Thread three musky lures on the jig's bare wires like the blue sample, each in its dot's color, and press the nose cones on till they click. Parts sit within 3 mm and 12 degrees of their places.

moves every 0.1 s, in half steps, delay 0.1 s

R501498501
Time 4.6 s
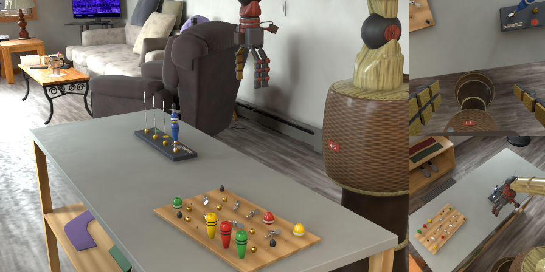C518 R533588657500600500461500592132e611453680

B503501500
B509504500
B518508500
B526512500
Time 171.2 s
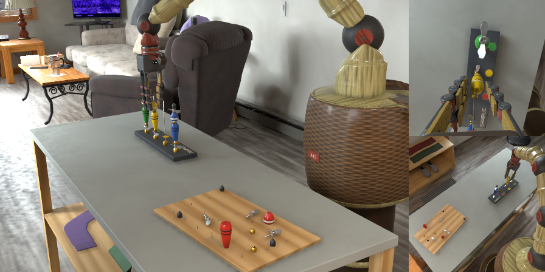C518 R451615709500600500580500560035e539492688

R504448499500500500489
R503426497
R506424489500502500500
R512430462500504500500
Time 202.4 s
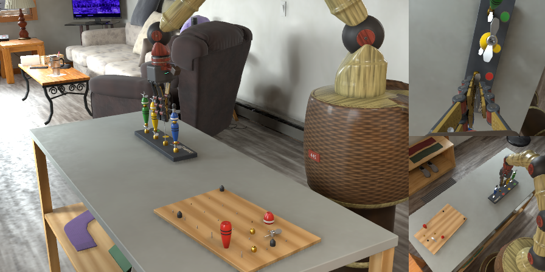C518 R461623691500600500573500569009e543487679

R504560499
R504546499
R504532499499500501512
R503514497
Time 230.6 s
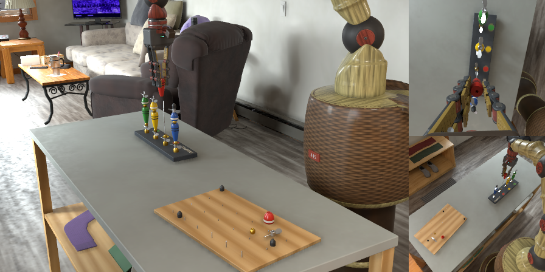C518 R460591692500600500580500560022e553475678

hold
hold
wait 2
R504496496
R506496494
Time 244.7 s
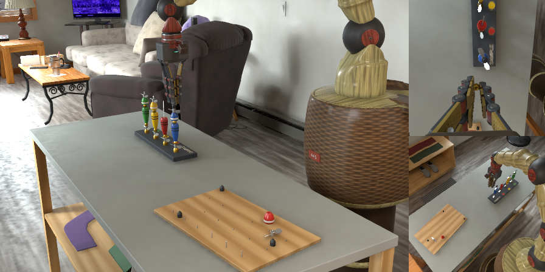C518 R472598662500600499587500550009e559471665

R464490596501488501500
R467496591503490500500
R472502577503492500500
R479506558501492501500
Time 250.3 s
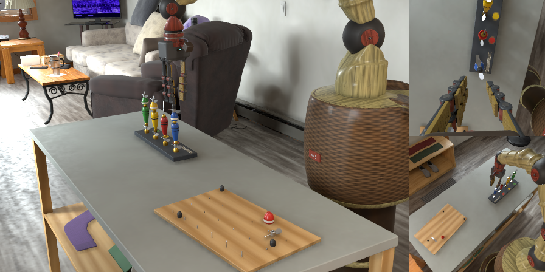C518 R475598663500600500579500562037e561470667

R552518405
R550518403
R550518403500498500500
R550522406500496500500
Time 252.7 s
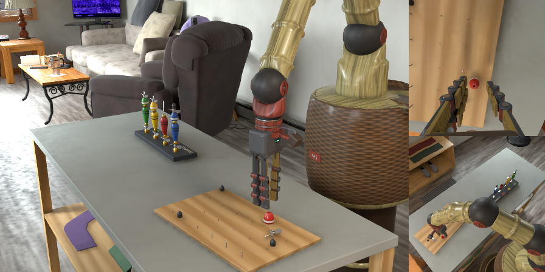C518 R534635546500600501571499571037e577488604

R503506494
R501500501
hold
hold
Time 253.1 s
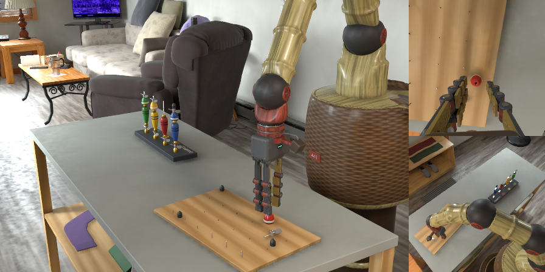C518 R535637544500600500571500571037e577490602

hold
hold
R499496504
hold
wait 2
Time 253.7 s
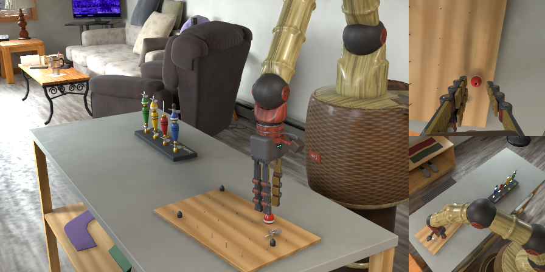C518 R535637544500600500571500571037e576490602

R500516503
R500534503
R500540503
R500528500
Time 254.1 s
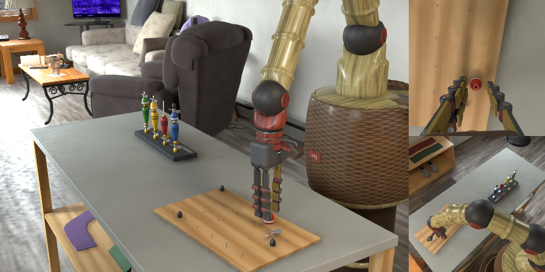C518 R535642544500600500571500571037e575493600

R501512501
R501500504
R501496504
R501496504500500500462
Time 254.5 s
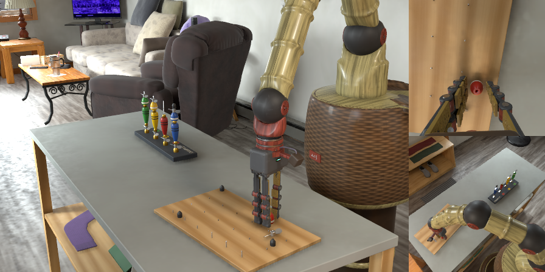C518 R534645544500600500571500571037e574495599

R501498501
Re494502489
hold
hold
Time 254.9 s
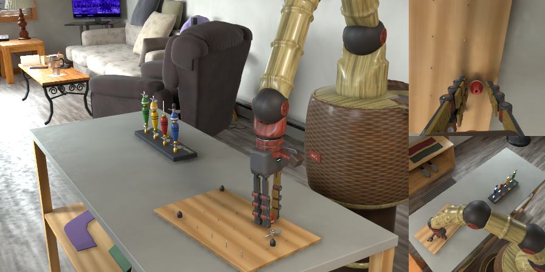C518 R534645544500600500571500571037e574495598

hold
hold
hold
hold
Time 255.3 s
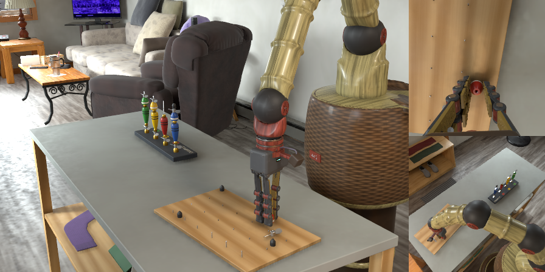C518 R534645544500600500571500571023e574495598

hold
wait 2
R501472504
R497446509
R489424526
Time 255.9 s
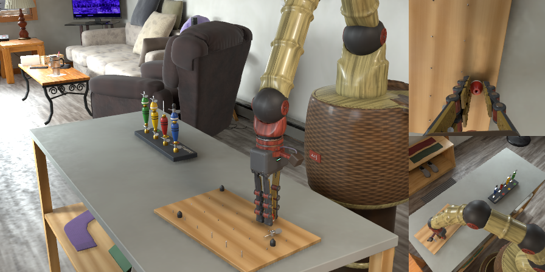C518 R535644544500600500571500571023e574494599

R479420547500502500500
R468424567
R461434579501504499500
R457446587
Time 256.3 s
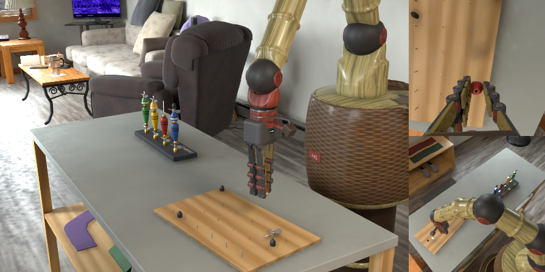C518 R530628553499600499571501570023e576482610

R455452591
R455458594503502500500
R454462595501504501500
R453466596
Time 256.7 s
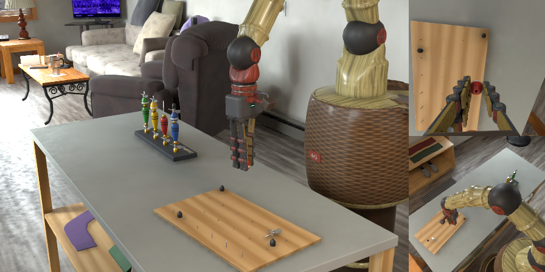C518 R521618572500600499573500569023e575474623

R453468596503502500500
R451470598503502500500
R451470598501504501500
R453472599
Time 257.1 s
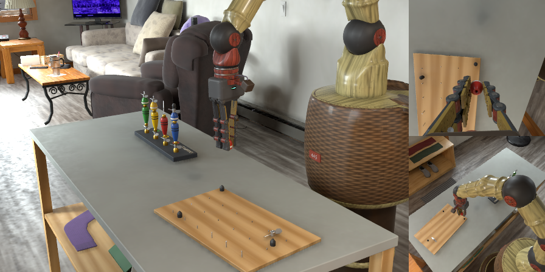C518 R510611593500600499574500567023e573470634

R453474599503502500500
R453478599503502500500
R453480599
R451478601501502501500
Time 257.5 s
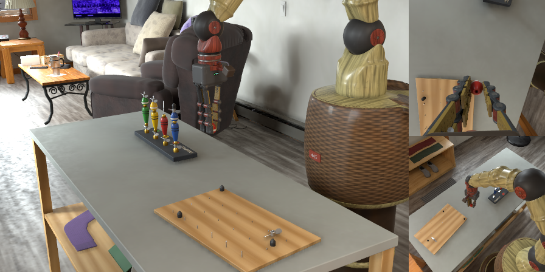C518 R500606613500600499576500565023e571467645

R451478601501504501500
R453480599
R450480599503502500500
R450480599503502500500
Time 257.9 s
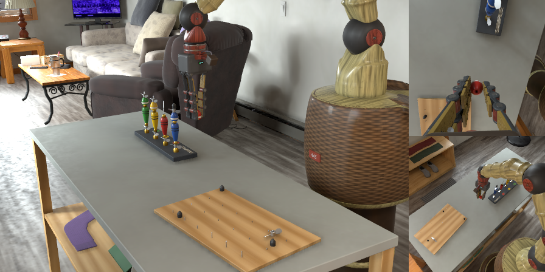C518 R489602635500600499577501564023e568466654

R453482599501504501500
R453484599
R453484599501502501500
R454484598503502500500
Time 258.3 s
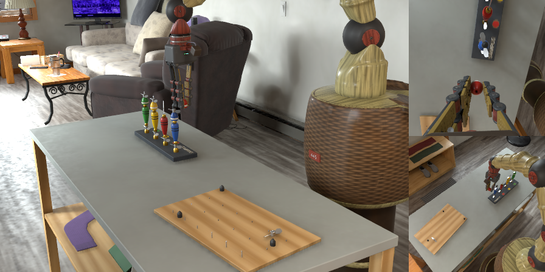C518 R478599656500600499578501562023e563468663

R453486596503504500500
R454490595
R457496589501502501500
R465502575
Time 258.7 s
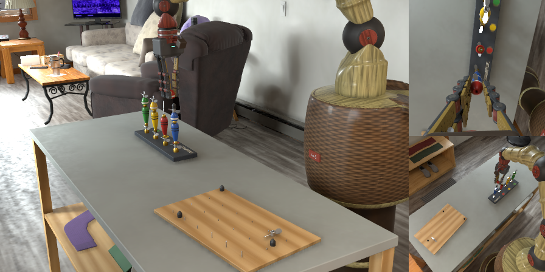C518 R468596677501600500579500561023e556472672

R474506558501502501500
R485510535
R493512518
R500508506
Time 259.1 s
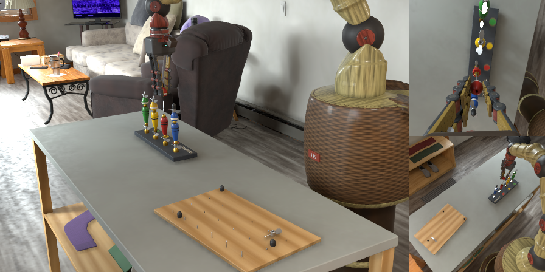C518 R461598691501600499580500560023e551477678

hold
hold
hold
hold
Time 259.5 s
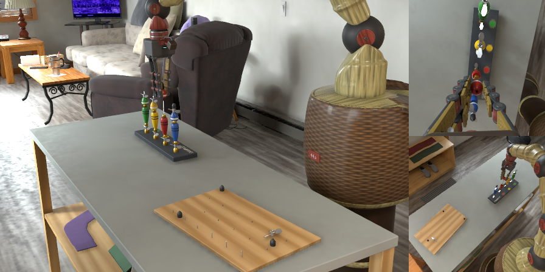C518 R461600691500600500580500560023e551477678

R503496497
R504496496
hold
hold
hold
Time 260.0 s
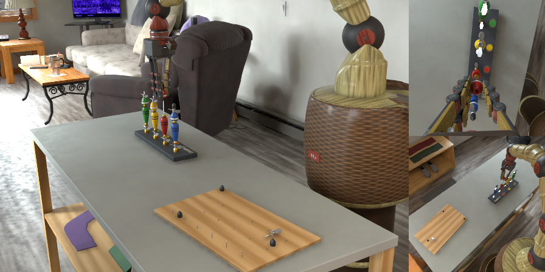C518 R461600691500600500580500560023e551477678

R501500499
R503504497
R504506499
R504508499
R503508500
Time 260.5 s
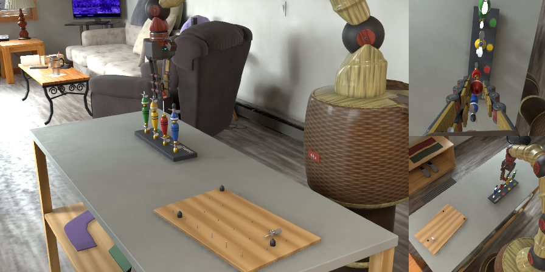C518 R461601691500600500580500560023e550478678

R503508500
R501506499
R503508497
hold
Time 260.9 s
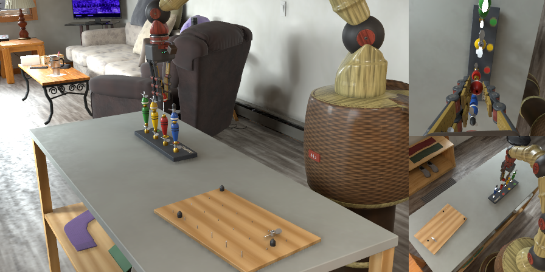C518 R461603691500600500580500560023e549479678

R503500500
hold
hold
R504510499
R504526499
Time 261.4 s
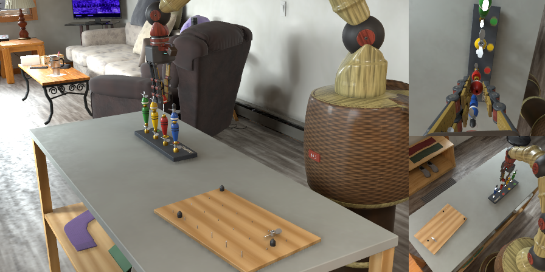C518 R461605691500600500580500560023e549479678

R501536499
R501534499
R504526499
R504516499499500501512
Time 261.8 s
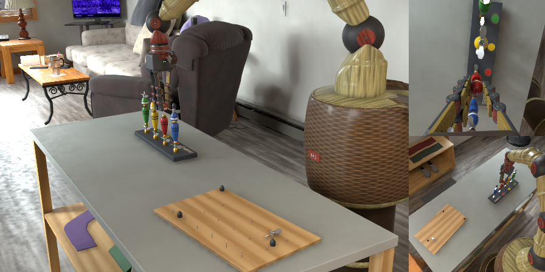C518 R461612691500600500580500560023e546483679

R504506499
hold
R503498500
hold
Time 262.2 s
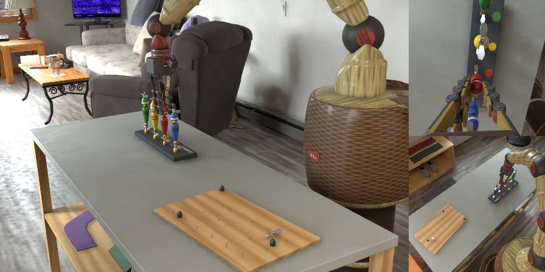C518 R461615691500600499580500560023e545484679

hold
hold
hold
hold
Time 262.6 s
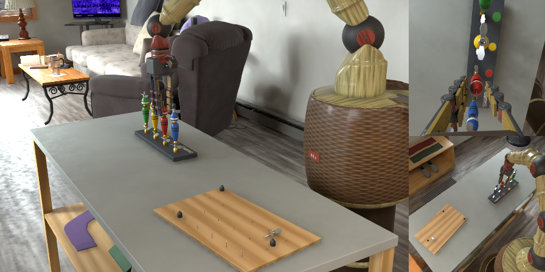C518 R461615691500600499580500560035e545484679

hold
R501472499
R501446499500500500489
R504426496501498501500
R510422487500494500500
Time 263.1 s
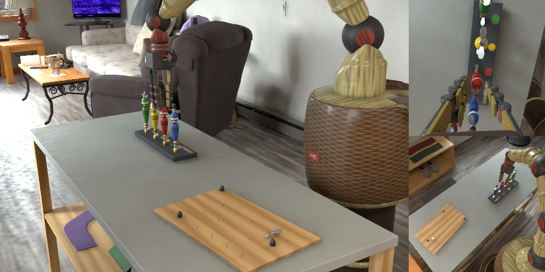C518 R461608691500600499580500560035e547482679

R518430462500486500500
R531446435501478499500
R540464413501474499500
R546474402499472499500
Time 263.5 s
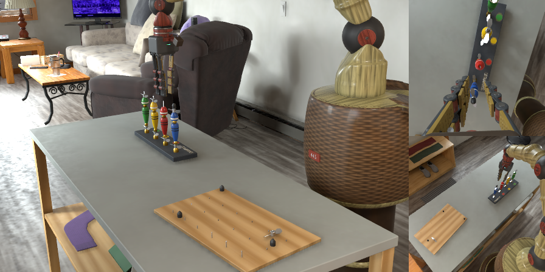C518 R465595681499600500572500569025e555473674

R547484401499472499500
R547490401499472499500
R547494401499474499500
R546496399499474499500
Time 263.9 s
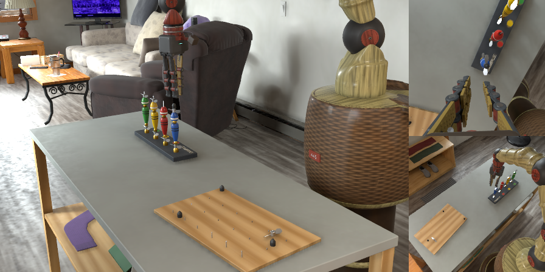C518 R475593660500600500556500583024e563467665

R546498399499472499500
R547500401499472499500
R547500401497472500500
R547502401497472500500
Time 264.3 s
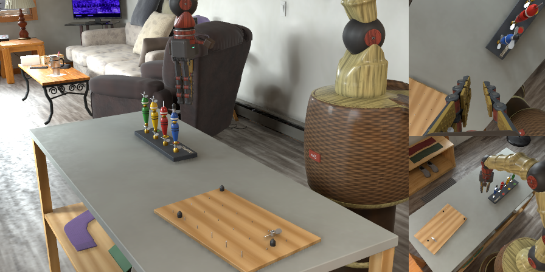C518 R485593638500600501538499592024e569465657

R547504401499474499500
R547506401499474499500
R545504401497472500500
R546504402497472500500
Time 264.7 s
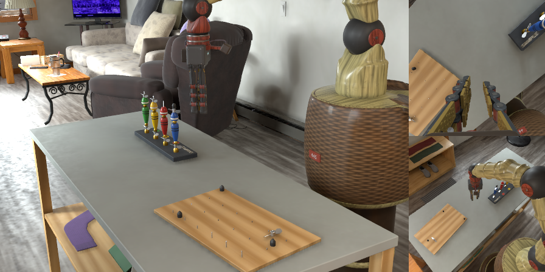C518 R495594616500600501518499598024e573464648

R547506404499472499500
R546510405499472499500
R545510404497474500500
R545512404497474500500
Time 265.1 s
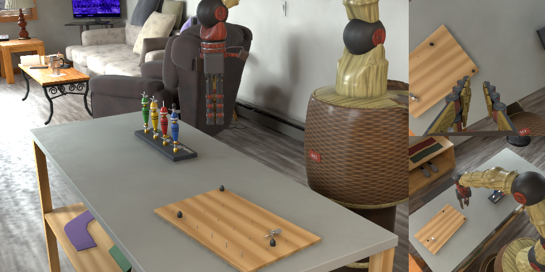C518 R505597594500600501497499600024e576465639

R545514404497472500500
R543516405499472499500
R543518405499472499500
R543522405497472500500
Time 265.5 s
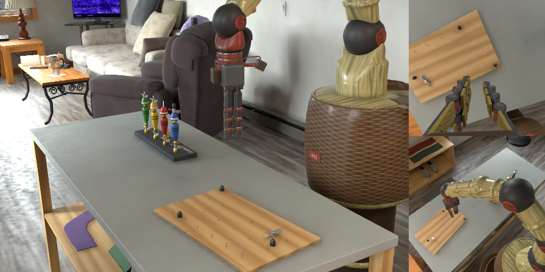C518 R514600573500600501477499597024e578468629

R545526406497474500500
R545530409497474500500
R542536412497472500500
R540544413497472500500
